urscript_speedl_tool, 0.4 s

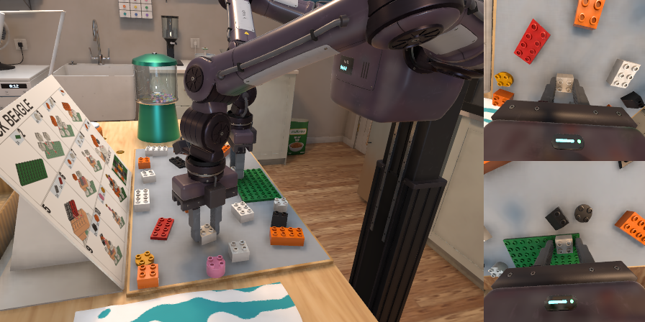R 4 376 785, 0 100 0, -26 0 96, 44. L -51 383 522, 0 100 0, 83 0 56, 30. Base. Camera 410, 2 41 91, 100 -5 0

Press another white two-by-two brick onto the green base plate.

speedl(in_tool([0.062, 0.013, -0.076, 0.00, 0.00, 0.39]), a=5) # right
rq_move(152) # right
speedl(in_tool([0.041, 0.059, -0.062, 0.00, 0.00, 0.11]), a=5) # left
rq_move(255) # left
set_base([0.000, 0.000, 0.000])
